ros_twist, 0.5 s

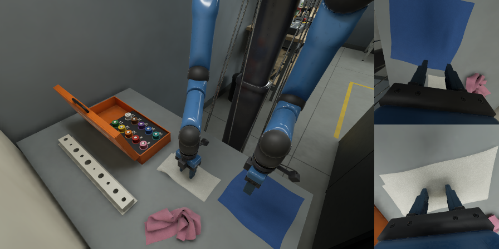R 425 2 18, 0 1 -100, 0 100 1, 44. L 374 244 122, 0 0 -100, 100 0 0, 44. Base. Camera 772 252 701, -58 -44 -69, -63 77 4

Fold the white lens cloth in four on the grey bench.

right_twist: {linear: {x: -0.001, y: 0.000, z: -0.016}, angular: {x: 0.00, y: 0.00, z: 0.00}}
right_gripper: {position: 0.038}
left_twist: {linear: {x: 0.000, y: 0.000, z: 0.000}, angular: {x: 0.00, y: 0.00, z: 0.00}}
left_gripper: {position: 0.044}
cmd_vel: {linear: {x: 0.000, y: 0.000}, angular: {z: 0.000}}
